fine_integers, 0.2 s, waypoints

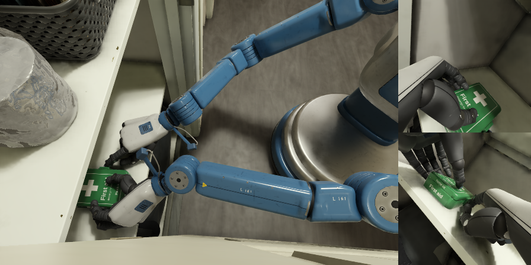R 856 -471 -17, 44 -13 -89, 85 -27 46, 0, tips 46 111 134, 33 154 173, 8 57 91, -14 54 84, -31 53 77. L 975 -394 64, 37 -75 -55, -88 -47 4, 60, tips 24 -30 176, 29 -104 178, 5 -118 179, -18 -112 173, -39 -104 155. Camera 822 -123 745, -25 -33 -91, -77 63 -1
85569,-47071,-1687,22015,16205,4080,0,4615,11109,13435,3265,15433,17297,786,5714,9112,-1445,5355,8377,-3082,5332,7743,97489,-39372,6355,20591,-12108,10735,5975,2392,-2990,17589,2948,-10437,17824,480,-11754,17871,-1823,-11237,17314,-3941,-10367,15510

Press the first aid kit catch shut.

85801,-46097,-1855,21601,16924,3956,0,4606,11123,13419,5092,15699,17075,789,5717,9103,-1457,5358,8375,-3107,5257,7814,96788,-40511,6158,20338,-12127,10598,4475,2136,-2799,17605,2949,-10430,17826,597,-10593,17750,-1737,-11076,17298,-3934,-10417,15510
